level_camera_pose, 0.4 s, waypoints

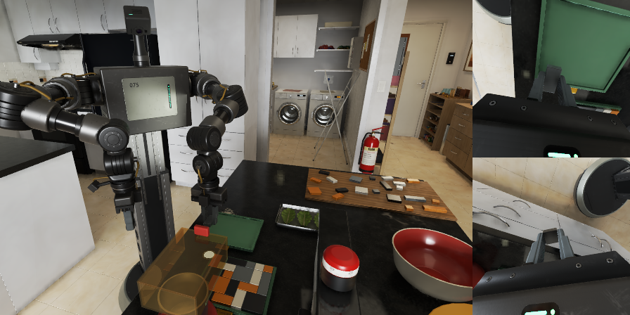R -330 484 683, 0 100 0, -29 0 96, 25. L -90 519 753, -1 100 0, 94 1 -34, 25. Base. Camera 1496, 0 36 93, 100 0 0
R417621421500600500471500596025 L477630438499600500594501466025 B500500500

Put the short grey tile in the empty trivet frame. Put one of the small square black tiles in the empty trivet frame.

R418621421500600500471500596021 L477632437500600500595500470021
